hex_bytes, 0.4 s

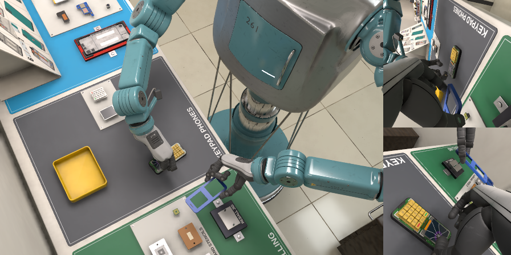R -25 1114 468, 0 100 0, 62 0 -78, 22, tips 16 21 106, 17 72 107, 7 44 74. L 120 1057 372, -50 77 -40, 63 0 -78, 27, tips 15 -18 124, 14 -74 125, 6 -46 62. Base. Camera 1145, 5 89 46, 100 -5 0

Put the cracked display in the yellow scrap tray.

8008099297F87E87FEC838007E580E8038218187FA7FF81C800800800800800800E15800800800800800800800800800800800800
